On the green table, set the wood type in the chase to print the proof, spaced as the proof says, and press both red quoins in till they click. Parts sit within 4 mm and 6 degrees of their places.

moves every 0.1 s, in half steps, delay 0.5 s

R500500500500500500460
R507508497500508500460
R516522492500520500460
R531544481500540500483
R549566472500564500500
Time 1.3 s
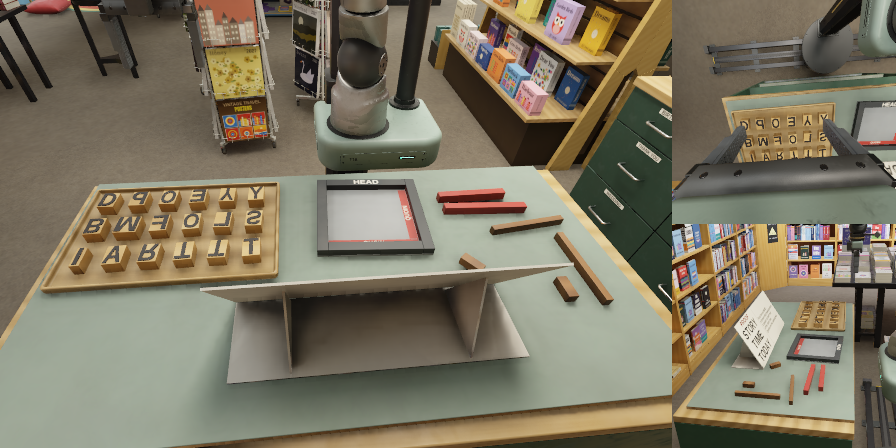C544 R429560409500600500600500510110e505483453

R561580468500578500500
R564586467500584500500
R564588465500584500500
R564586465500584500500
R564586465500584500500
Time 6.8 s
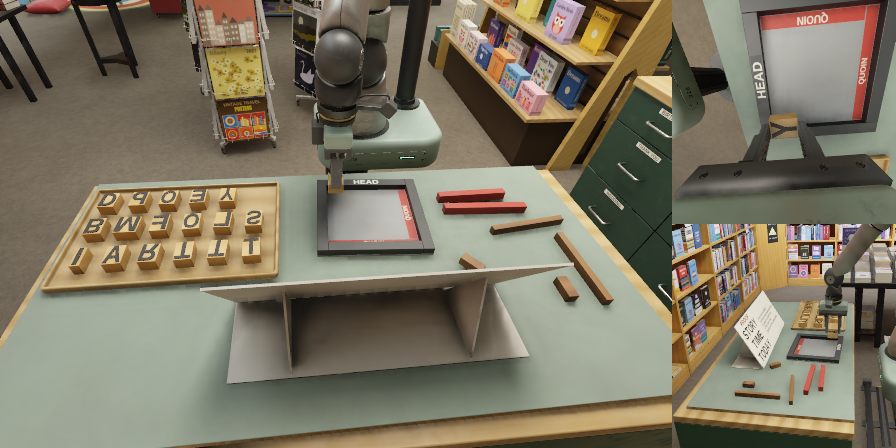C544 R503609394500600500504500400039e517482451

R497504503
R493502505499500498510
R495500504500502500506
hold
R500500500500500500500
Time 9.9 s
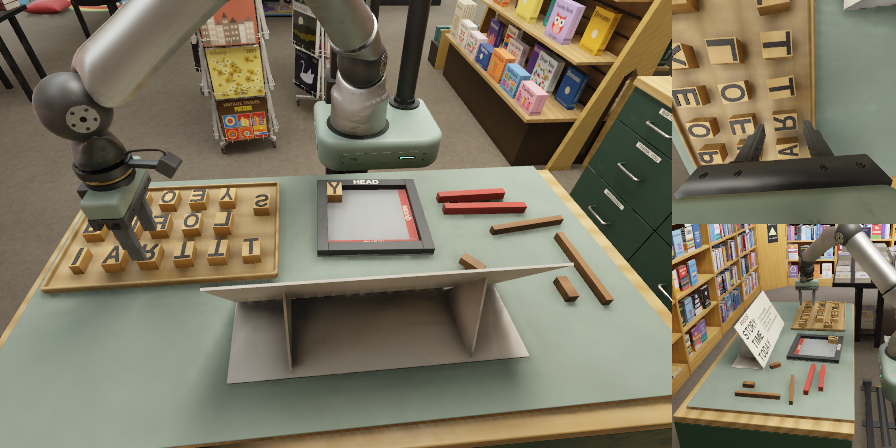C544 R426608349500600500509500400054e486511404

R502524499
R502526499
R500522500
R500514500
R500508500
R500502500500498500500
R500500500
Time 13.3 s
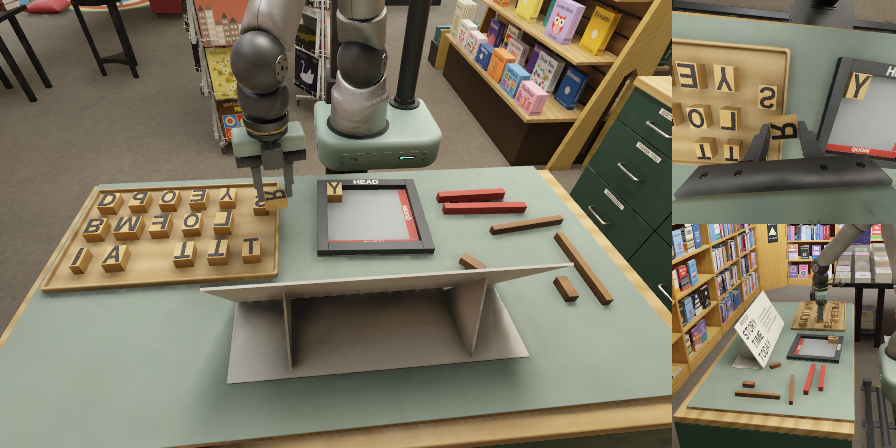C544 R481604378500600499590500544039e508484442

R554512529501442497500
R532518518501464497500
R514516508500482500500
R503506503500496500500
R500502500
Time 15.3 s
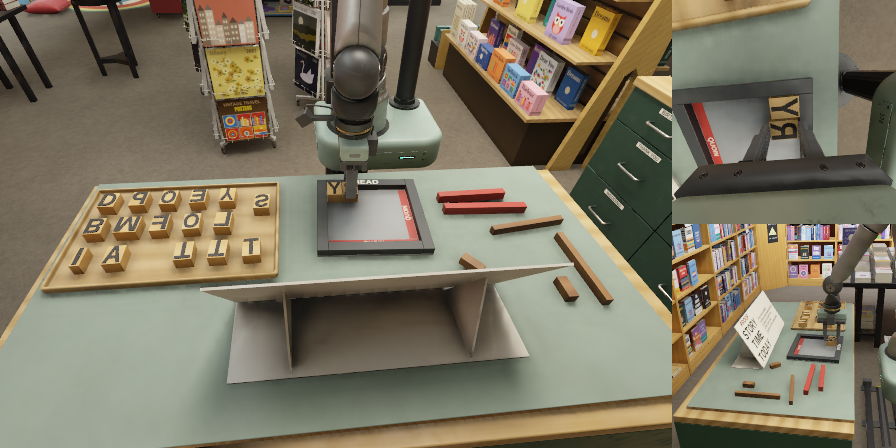C544 R510614394500600500496500600039e514483448

hold
hold
R498482501
R490466497500500500509
R455460483
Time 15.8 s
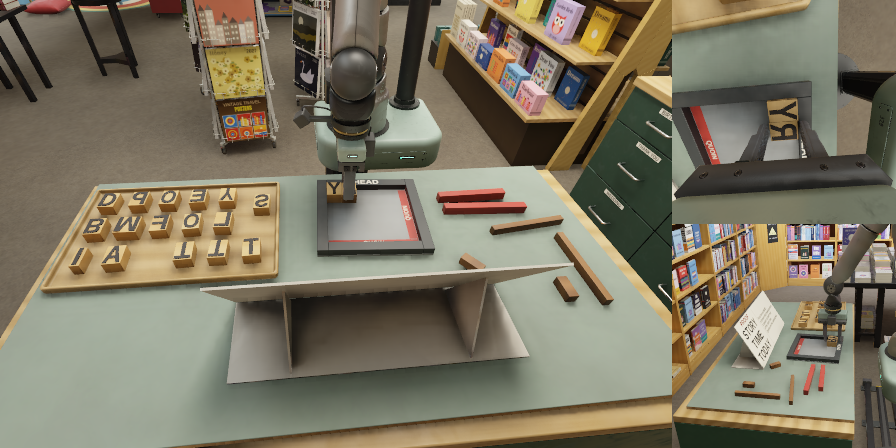C544 R510615394500600500496500600045e514483447

R417462468500498500500
R390476459500494500500
R378492457500494500500
R371500453500494500500
R371502453501494502500
R371502453501496502500
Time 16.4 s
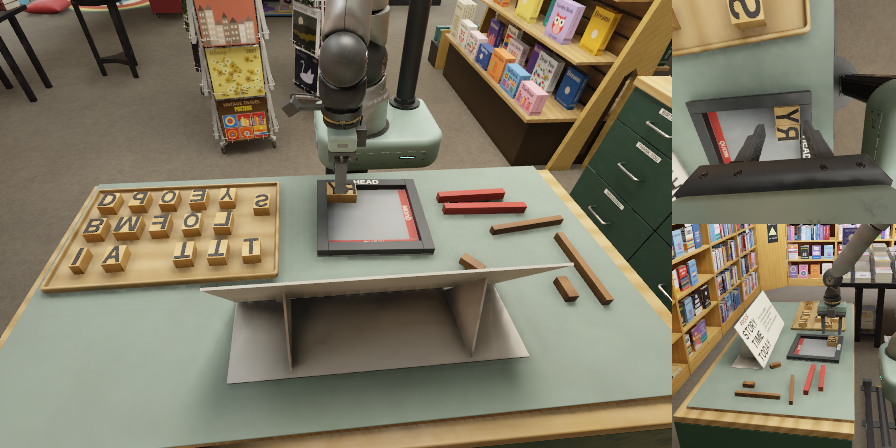C544 R500606390500600500495500600054e513482451

R373500454498496501500
R381500458498494501500
R392502460
R419512469501498502500
R448518481
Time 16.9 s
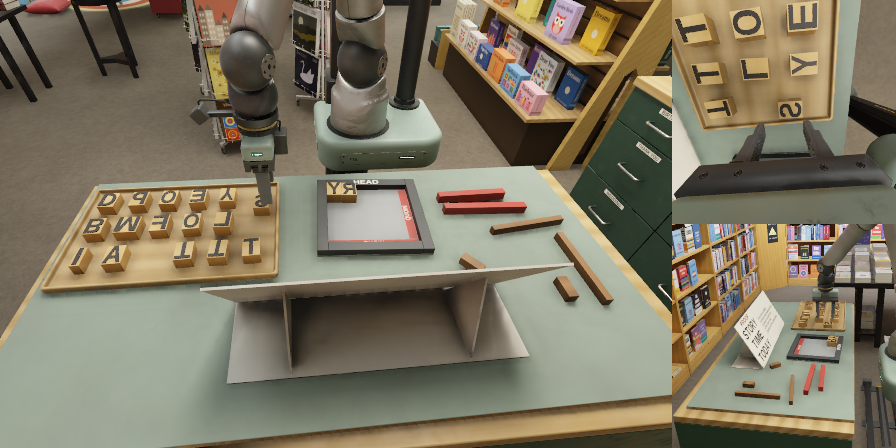C544 R464605378501600501490499599054e499488437

R475514490498498501500
R492506497
R500502500
hold
hold
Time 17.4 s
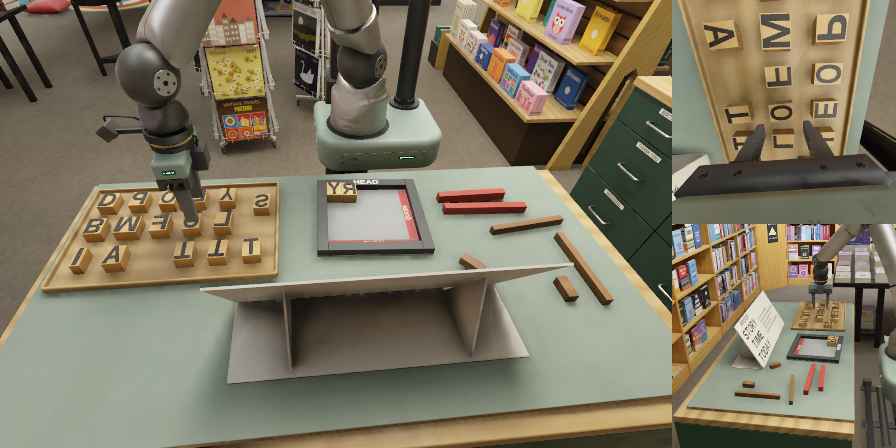C544 R439608369500600501487499599054e484497426

hold
R500512500
R500524500
R500526500
R500520500
R500514500
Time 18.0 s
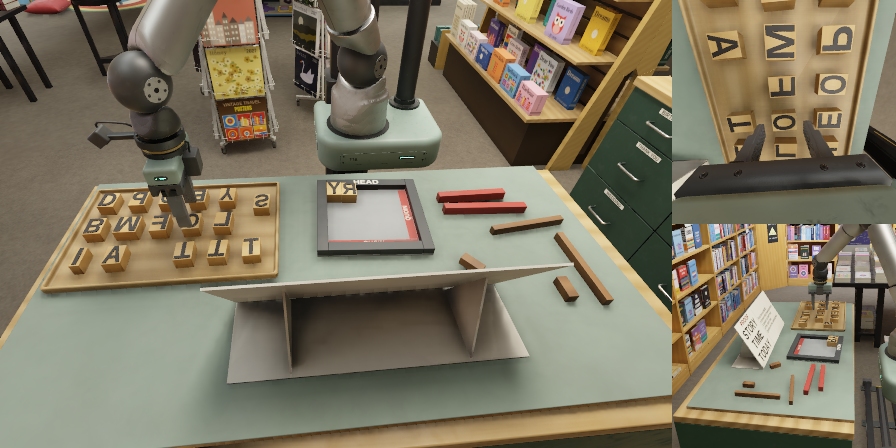C544 R438608368500600500486500599054e483497426

R500508500
hold
hold
R500500500500500500476
hold
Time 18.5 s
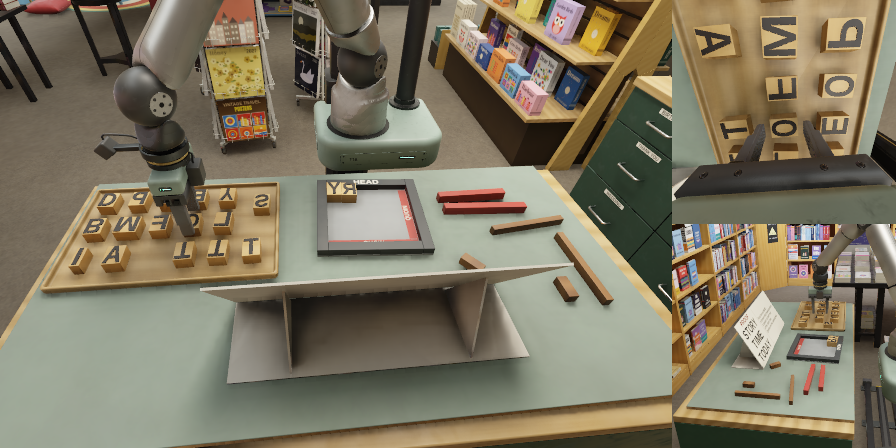C544 R438614368500600500486500599054e482499424

hold
hold
hold
hold
R500484500
R507466502
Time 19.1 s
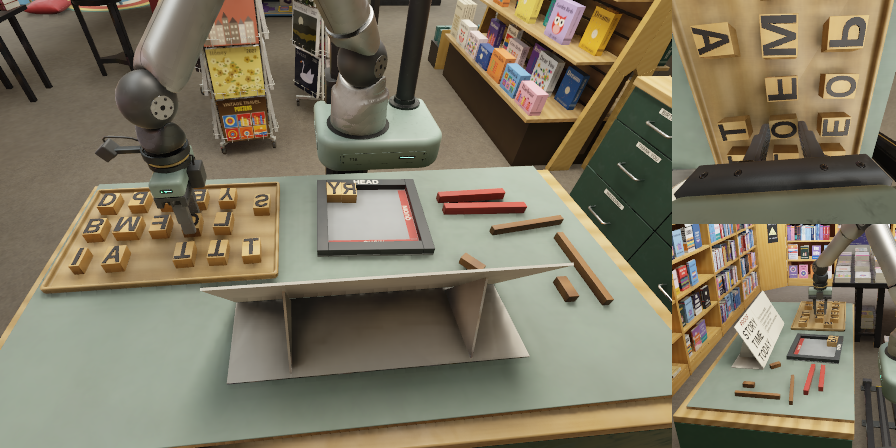C544 R438615368500600500486500599039e482499424

R536452510
R571452522
R600468532500502500500
R615488537500504500500
R622498539502506499500
R625498540502506499500
R622500539502504499500
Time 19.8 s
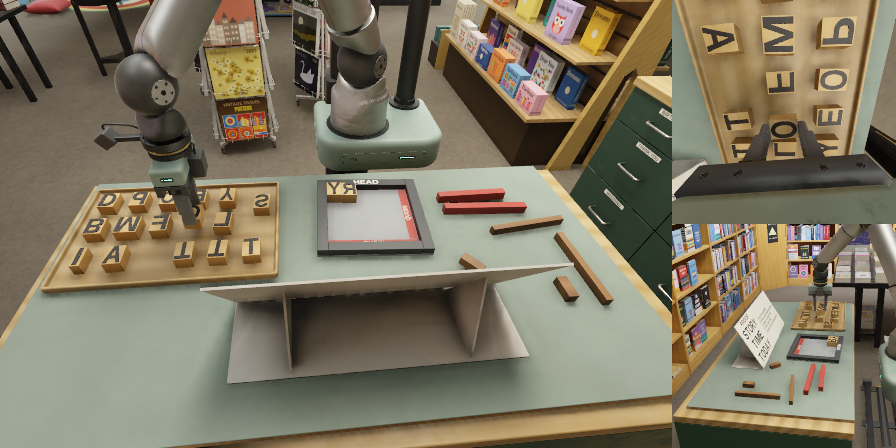C544 R443607370500600500486500599039e489493430

R623500541502504499500
R622500539499506498500
R622500539499506498500
R617500536
R605502533502504499500
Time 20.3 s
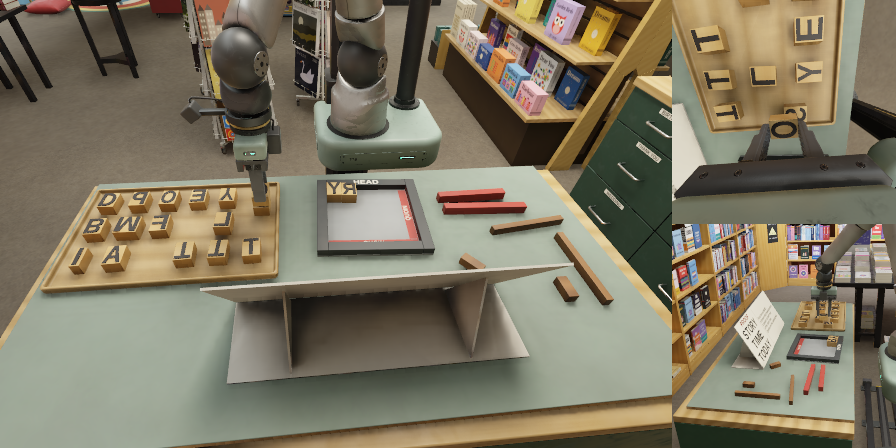C544 R476604380499600500490500600039e506484443

R576512524
R549520516
R524516506
R507508502
hold
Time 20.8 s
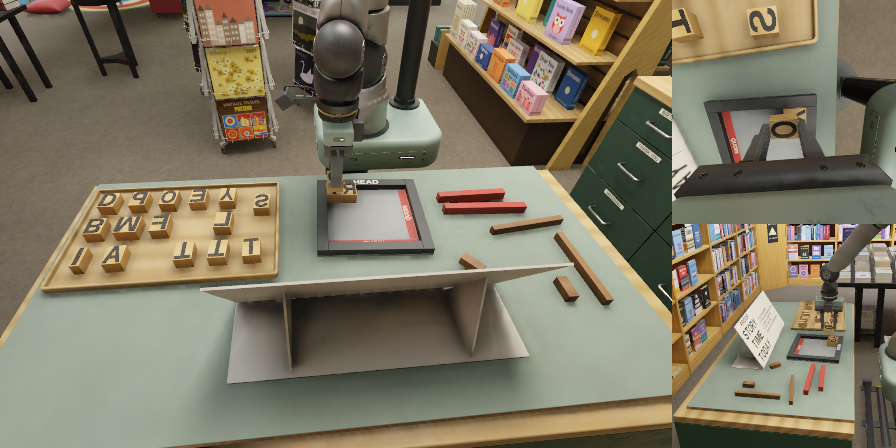C544 R509604391499600500495500600039e517481456

R499500498
hold
hold
R500514500
R500526500
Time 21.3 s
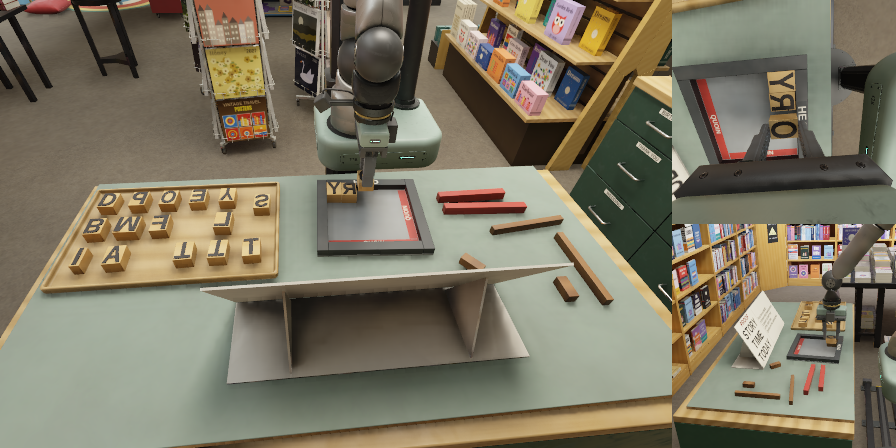C544 R518607394500600500496500600039e518481455

R500530500
R500526500
R500516500
R500508500
R496504501
R494504502500502500510
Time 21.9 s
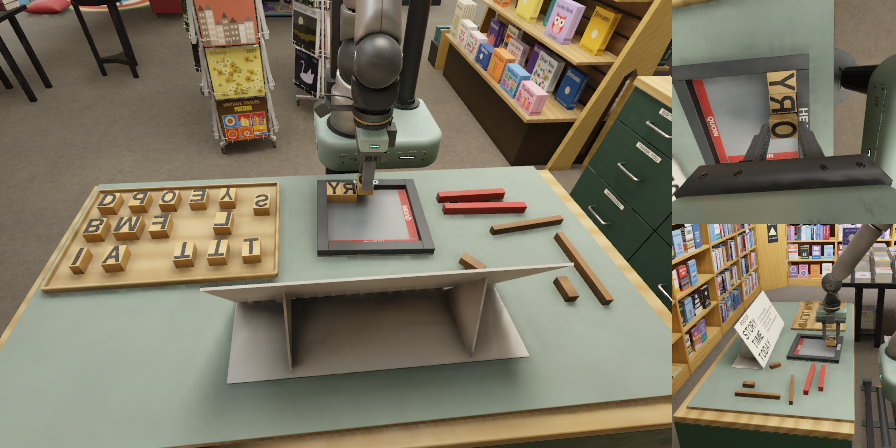C544 R518611394500600500496500600039e516482450

R495502504500502500506
hold
hold
hold
hold
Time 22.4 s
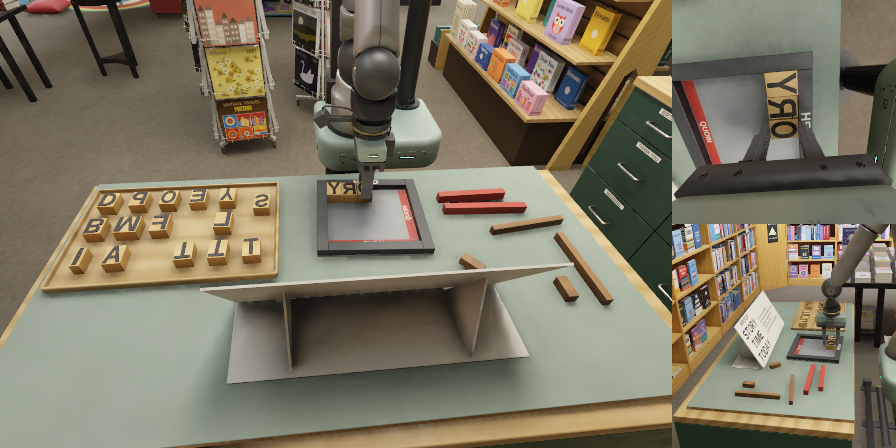C544 R518614394500600500496500600041e516483447

hold
R499484498
R493468494500498500509
R471460475
R445462452500498500500
R424476437500496500500
R413490429500496500500
